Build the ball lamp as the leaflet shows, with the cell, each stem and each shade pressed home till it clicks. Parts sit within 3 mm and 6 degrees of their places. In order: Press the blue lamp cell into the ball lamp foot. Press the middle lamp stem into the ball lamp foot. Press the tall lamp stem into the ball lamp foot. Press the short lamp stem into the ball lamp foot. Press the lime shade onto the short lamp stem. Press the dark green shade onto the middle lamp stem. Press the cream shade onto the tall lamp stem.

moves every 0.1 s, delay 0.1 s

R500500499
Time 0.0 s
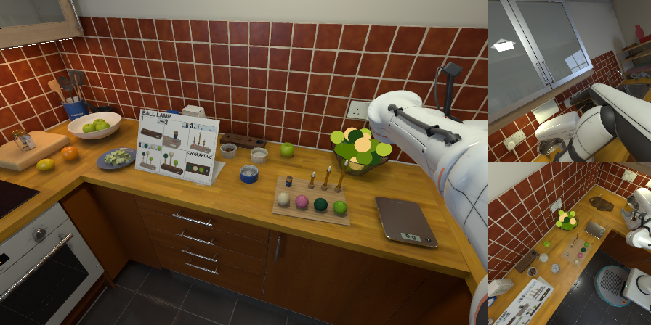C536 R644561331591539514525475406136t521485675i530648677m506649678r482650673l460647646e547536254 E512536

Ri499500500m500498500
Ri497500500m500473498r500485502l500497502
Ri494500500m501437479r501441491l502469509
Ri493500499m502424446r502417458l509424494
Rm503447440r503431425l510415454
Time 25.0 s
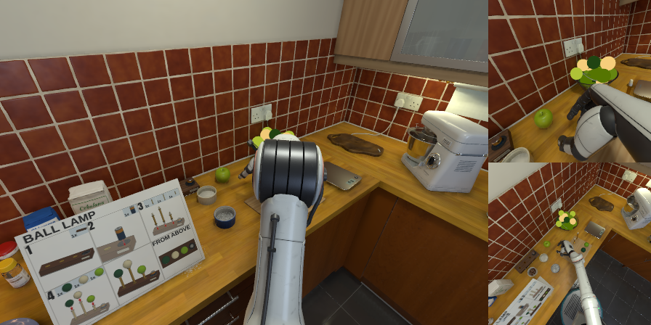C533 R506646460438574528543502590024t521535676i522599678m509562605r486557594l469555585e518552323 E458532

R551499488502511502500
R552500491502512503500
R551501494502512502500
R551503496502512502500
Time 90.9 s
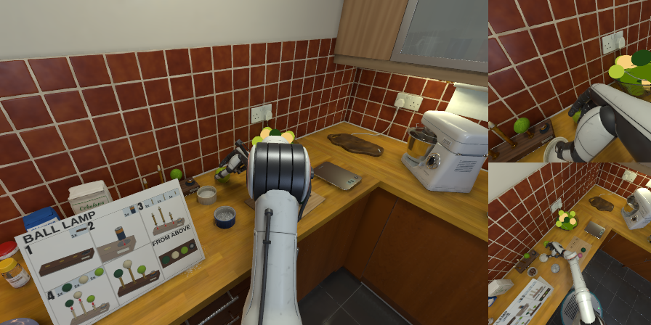C533 R480642459424564509512500599042t521522676i522610678m509562605r486557594l469556585e515557329 E458532

R554502491500501499500
R552502491499501499500
R552502491499501499500
R553502491500501499500
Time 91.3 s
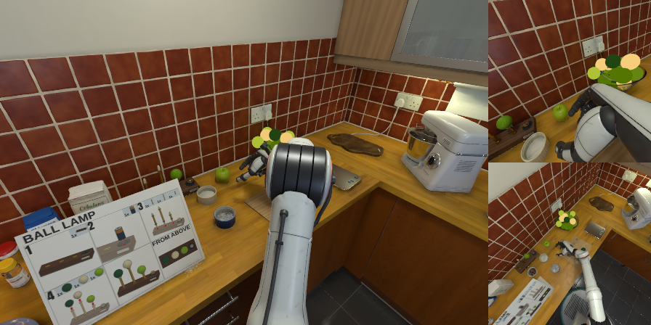C533 R503643455425565510514500599042t522522676i522610678m509562605r486557594l469556585e524557328 E458532

R553502491500501499500
R551501491500501499500
R552501490500502499500
R552501490
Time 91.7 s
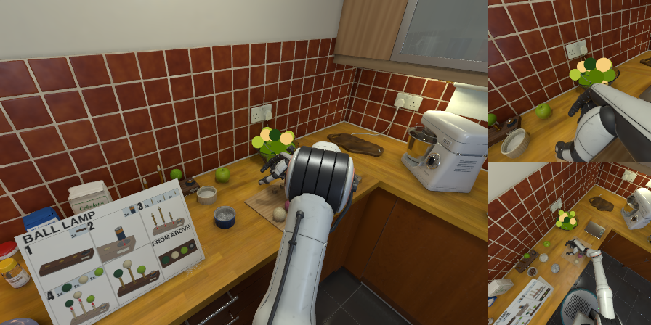C533 R526645452426566512516500599042t521522676i522610678m509562605r486557594l469556585e532558327 E458532

R552500491499501499500
R552500491499502499500
R551499491
R551499491500501499500
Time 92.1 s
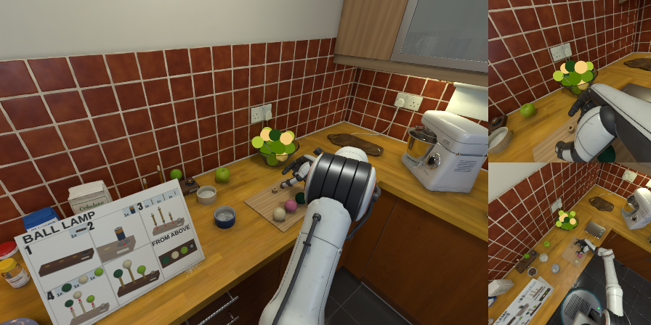C533 R550645448427567514519500598042t521522676i522610678m509562605r486557594l469556585e541562327 E458532

R552501491500502499500
R549504491500502499500
R537515493
R523524496500501499500
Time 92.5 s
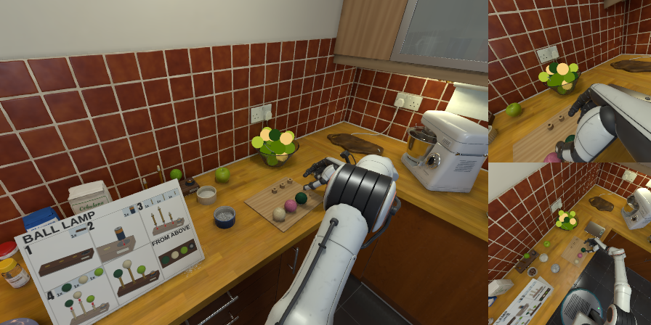C533 R572647444428568516521500598042t521522676i522610678m509562605r486557594l469556585e551568327 E458532

R508518499
R501505499
R499499499
hold
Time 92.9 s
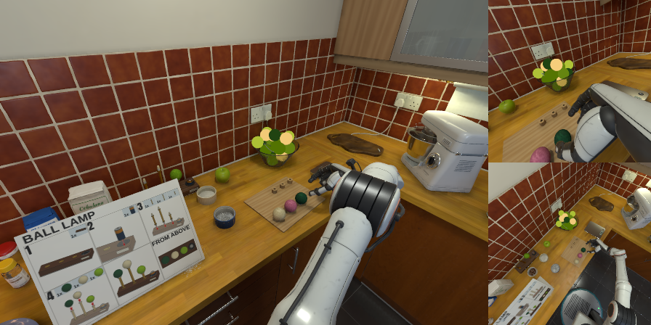C533 R576653443428568516522500598042t521522676i522610678m509562605r486557594l469556585e556573328 E458532

hold
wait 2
R498499500
hold
hold
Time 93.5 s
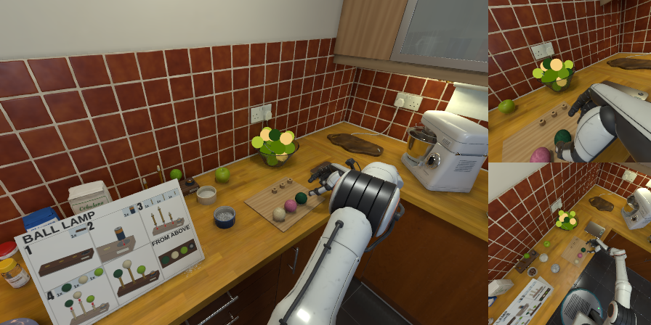C533 R576653444429568516522500598042t521522676i522610678m509562605r486557594l469556585e555572328 E458532

hold
R494511501
R488523502
R487526502
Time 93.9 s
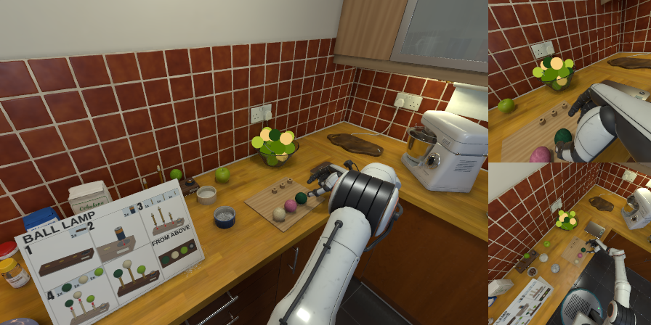C533 R574656444429568516522500598042t521522676i522610678m509562605r486557594l469556585e555573329 E458532

R489521501
R491517501
R492514501
R493511500
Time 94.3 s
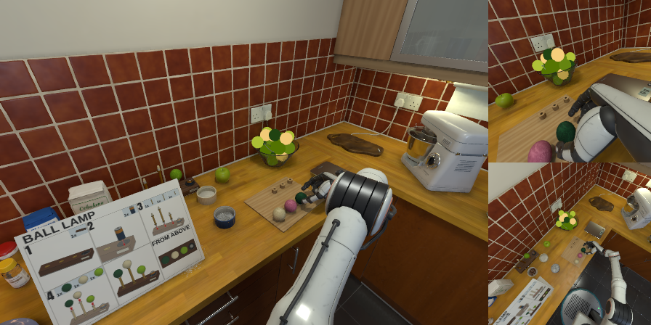C533 R570666445429568516522500598042t521522676i522610678m509562605r486557594l469556585e555575331 E458532

R495509500500501500500
R497505500
hold
hold
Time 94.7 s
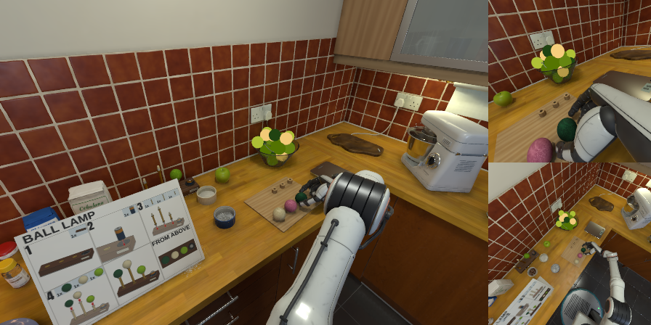C533 R568669445429568516522500597042t521522676i522610678m509562605r486557594l469556585e555576332 E458532

hold
Rt500505500i500496500
hold
Rt500505500i500496500
Rt500504500i500496500
Rt500504500i500496500
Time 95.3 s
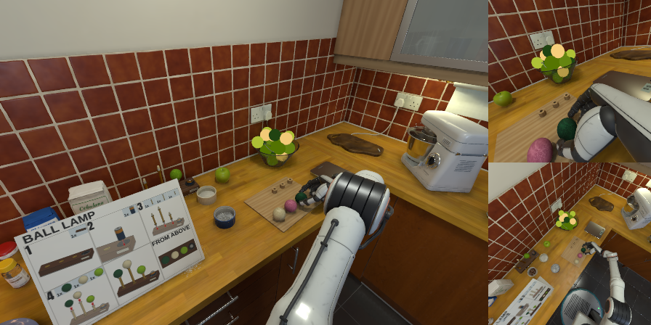C533 R568669446429568516522500597035t522528676i522606678m509562605r486557594l469556585e555576332 E458532

Rt500504500i500496500
Rt500503500i500496500
Rt500503500i500496500
Rt500498500i500496500
Rt500506499i500494499m500500499r500501499l501500499
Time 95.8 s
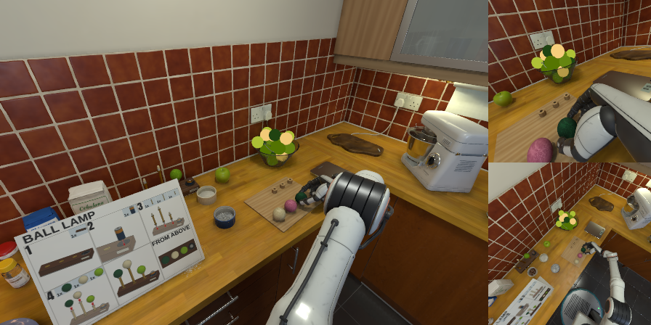C533 R568669446429568516522500597029t521531676i522601678m509562605r486557594l469556585e555576332 E458532

Rt501515497i501487497m500500496r500500496l501500496
Rt502523495i502482495m500500495
R499495499i502482496m500500495r500500496l501501496
R498488500t501521496i502481496m500500495r500500496l501501496
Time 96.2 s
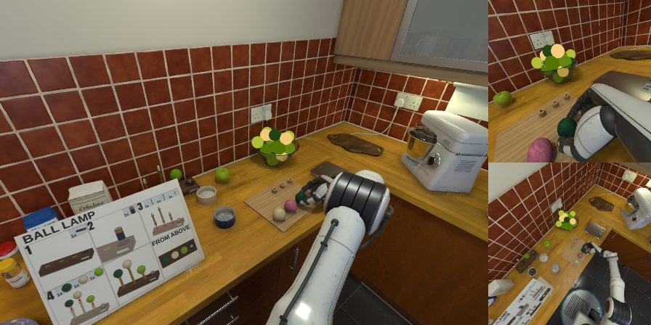C533 R568669445429568516522500597025t522533676i522599677m509562601r486556590l470556581e555576332 E458532

R494481503500501500500m500500496r500501496
R489476507499503499500m500500496r500501496l500501497
R481471511498504499500m500500496r500501496l500501497
R474466515498506499500m500500496r500501496l500501497
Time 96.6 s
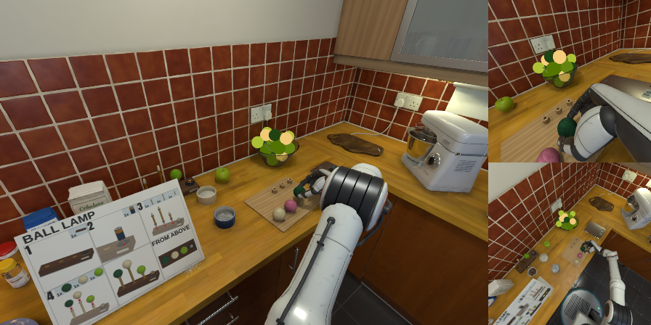C533 R565660448429569518526501597025t522534676i522599678m509562595r486557585l470558577e551572331 E458532

R468464518498507498500m500500496r500501496l500501497
R465464519497508498500
R463466518497508498500m500502498r500502498l500501498
R461466517498508498500
